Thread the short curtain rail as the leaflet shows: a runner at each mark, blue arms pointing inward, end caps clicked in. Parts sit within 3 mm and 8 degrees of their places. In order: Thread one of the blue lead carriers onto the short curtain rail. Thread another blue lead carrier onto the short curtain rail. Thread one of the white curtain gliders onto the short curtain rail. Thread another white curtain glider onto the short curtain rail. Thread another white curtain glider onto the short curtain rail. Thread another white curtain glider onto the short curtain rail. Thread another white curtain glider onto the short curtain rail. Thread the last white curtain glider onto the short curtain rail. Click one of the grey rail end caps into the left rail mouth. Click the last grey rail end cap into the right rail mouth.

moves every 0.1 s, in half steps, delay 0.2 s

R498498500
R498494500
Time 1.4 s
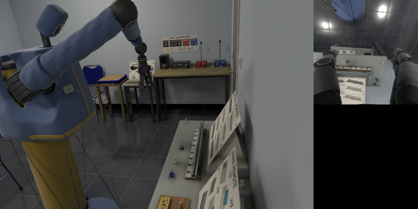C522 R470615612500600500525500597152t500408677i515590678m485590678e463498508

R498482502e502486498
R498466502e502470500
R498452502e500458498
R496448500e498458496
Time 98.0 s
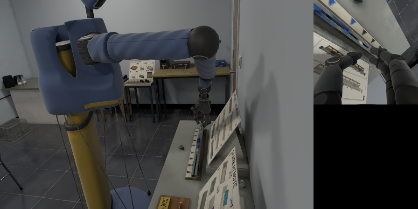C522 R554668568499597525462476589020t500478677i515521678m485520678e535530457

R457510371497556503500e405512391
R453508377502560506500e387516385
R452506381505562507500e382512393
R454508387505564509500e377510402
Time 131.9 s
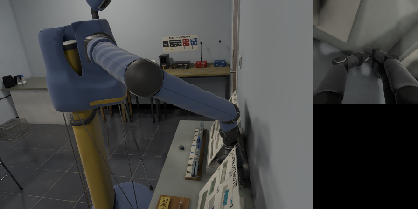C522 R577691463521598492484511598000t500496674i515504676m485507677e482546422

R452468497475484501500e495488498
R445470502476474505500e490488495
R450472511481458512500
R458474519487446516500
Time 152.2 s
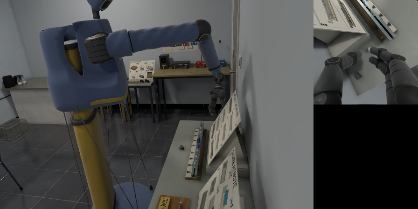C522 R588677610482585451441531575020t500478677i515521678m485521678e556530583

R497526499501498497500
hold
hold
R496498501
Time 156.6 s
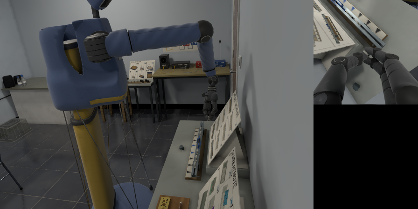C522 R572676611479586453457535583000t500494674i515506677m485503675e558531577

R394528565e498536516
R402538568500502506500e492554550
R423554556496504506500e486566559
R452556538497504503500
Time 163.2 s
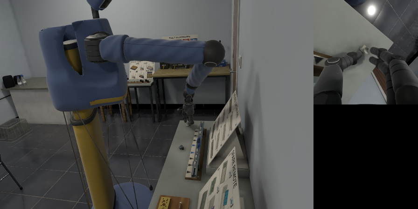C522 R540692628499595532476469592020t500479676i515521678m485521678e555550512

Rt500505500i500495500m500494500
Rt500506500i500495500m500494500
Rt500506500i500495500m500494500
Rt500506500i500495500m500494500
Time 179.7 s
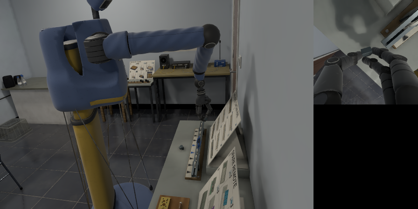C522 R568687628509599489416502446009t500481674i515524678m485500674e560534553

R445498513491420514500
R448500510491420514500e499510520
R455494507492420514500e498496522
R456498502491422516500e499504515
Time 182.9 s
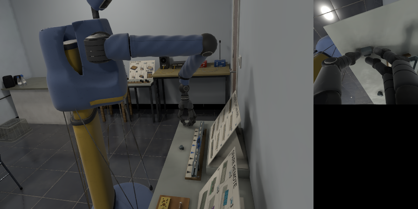C522 R538696629501598482582489444027t500473675i515532678m485514676e560547562

R494496502t500487502
R494484502t500489502m500502500
R497472503
R499458503t500506500
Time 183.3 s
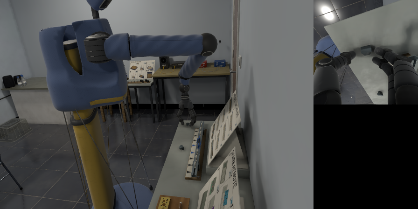C522 R538695629500598482582489444051t500458676i515533678m485531678e560547561

R498460501t500513500
R498470501t500513500
R498484501
Rt500503499
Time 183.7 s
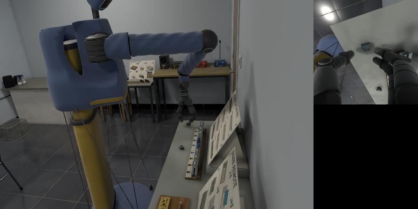C522 R537688630501598482582489444051t500458677i515532678m485532678e560542561

hold
hold
R499490503501510497500
R499482503503522497500
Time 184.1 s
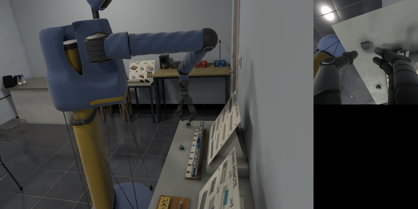C522 R537686629501598482582489444044t500466676i515532678m485532678e560540560

R499482503506542493500
R498488501507560491500
R501492502508572488500
R501496504509576490500
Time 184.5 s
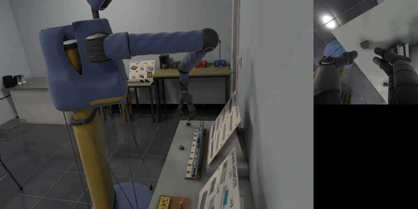C522 R537684630501599485567488427044t500466676i515532678m485532678e560540557

R501498504510578492500
R501498502510578492500
R498498501509578495500e497524458
R499498503509578495500
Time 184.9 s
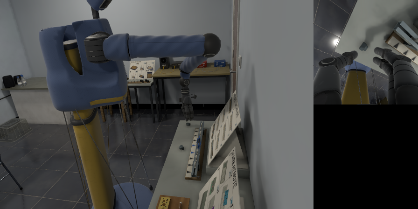C522 R538683630500600491517491402044t500466676i515532678m485532678e560546548

R500496504509578496500
R499498503509578496500
R503498501510578498500
R501498502509578501500
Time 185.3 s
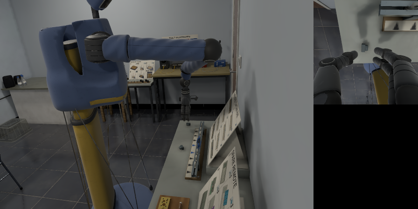C522 R538683631500600497461498408044t500466676i515532678m485532678e560552539

R501496502509578501500
R499498503510578503500e489532459
R499498503510578505500
R499498503508578505500
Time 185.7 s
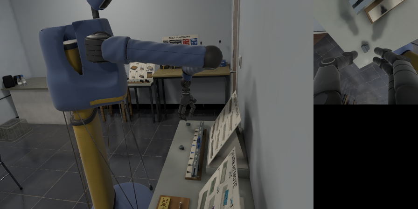C522 R539683631500600504417502444044t500466676i515532678m485532678e558558530

R501498502509578507500
R501498504509578507500e485532461
R501500502508576510500
R500500504508572510500
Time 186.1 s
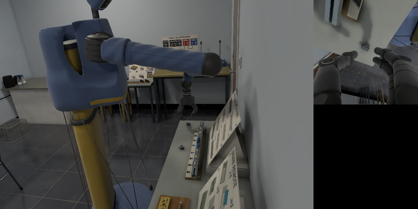C522 R540683631500599511400500498044t500466676i515532678m485532678e555565522

R499506503508562510500
R499510503507550506500e485528473
R499514503504534505500e491518482
R499514503503520503500
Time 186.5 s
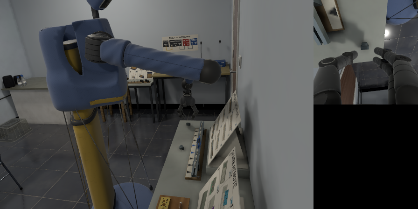C522 R540684631499599516411492545044t500466676i515532678m485532678e552572515

hold
R498502501500502500500
hold
hold
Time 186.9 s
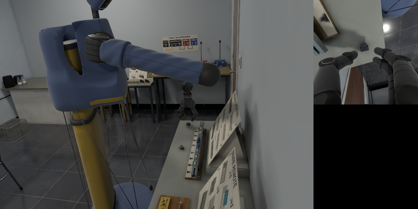C522 R540686632500598518418489556044t500466676i515532678m485532678e551575513

R501506502500502500500
R503514503500506500500
R504524505500510500500
R505530507500510500500
R501530504
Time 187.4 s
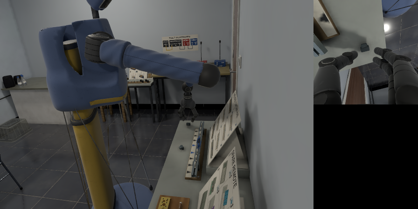C522 R541688632500598518419489558044t500466676i515532678m485532678e550576513

R500526500
R498518501
R498510501
R497506503
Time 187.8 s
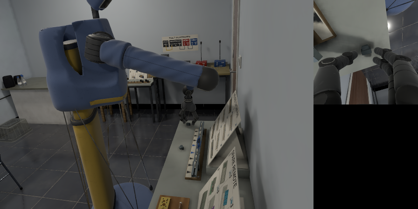C522 R542694632500598518422489561044t500466676i515532678m485532678e549581514

Rt500500501
Rt500503501i500495500m500495500
hold
Rt500504501i500495500m500495500
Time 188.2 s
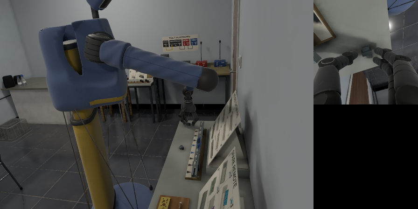C522 R542695632501598518422490562043t500467676i515532678m485532678e549581514

Rt500504500i500495500m500495500
Rt500504500i500495500m500495500
Rt500505500i500495500m500495500
Ri500495500m500495500
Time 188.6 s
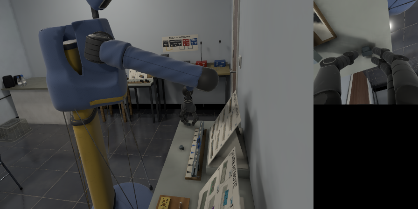C522 R542695632502599517422491562036t500468677i515527678m485526678e549581515

Rt500504500i500495500m500495500
Rt500505500i500495500m500495500
Ri500495500m500495500
Rt500499500i500499500m500495500
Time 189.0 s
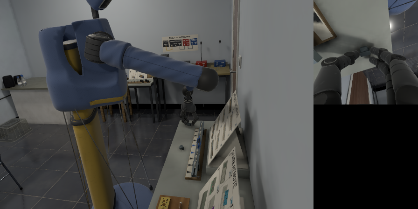C522 R542695632502598517422491562027t500471676i515521678m485520678e549581515

Rt500499500m500495500
Ri500500499m500495500
Rm500495500
Rm500495500
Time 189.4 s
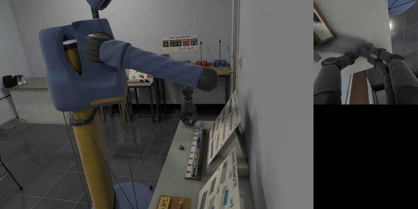C522 R542695632502598517422490562024t500471676i515519679m485515678e549581515

Rm500498500
Rt500510498i500492498m500494497
Rt500520493i500484494m500487493
Rt500527489i500479491m500482490
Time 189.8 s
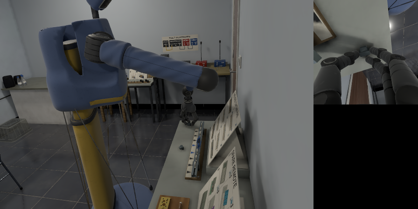C522 R542695632502598517422490561021t500471676i515520678m485509678e549581514

Ri500478491m500486493
Rt500522491i500475490
Ri500472489m500497500
hold
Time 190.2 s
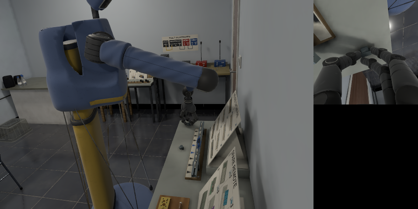C522 R542696632501598518422490561008t500477674i515521678m485494670e549581514

hold
R498486501
R504468499
R527448492500498500500
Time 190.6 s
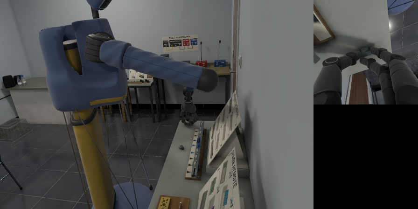C522 R541696632500598518422489561007t500477674i515521678m485493671e549581514

R554440483501496502500t500521492i500470488m500497498
R580448473500494504500e506450472
R591466469500492506500e504454473
R583484470500492504500
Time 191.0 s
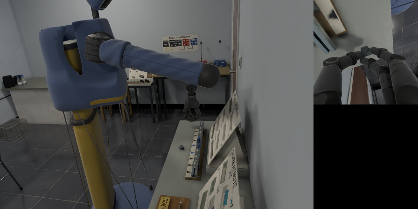C522 R549685630500598519421488560007t500478674i515521679m485493671e550575511

R563496474500494504500
R531508481
R511514489
R499510496i500469486
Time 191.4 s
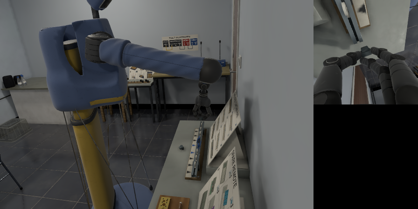C522 R565683623494598518418485556007t500478675i515521679m485493671e551569507

R497502499499500498500
hold
hold
R500500496
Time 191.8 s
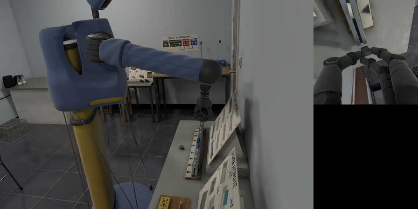C522 R565685622495598518418485556007t500478675i515521679m485493671e550569506

R500502489497502499500
R497502486
R494500490498502501500
R495500493
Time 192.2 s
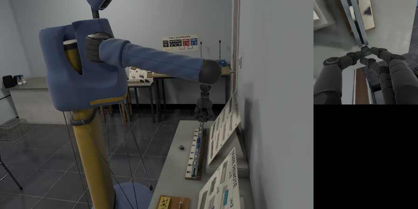C522 R566686621495598517419486556007t500478675i515521679m485493671e550569505

hold
R498498501
R496494500
R497494497
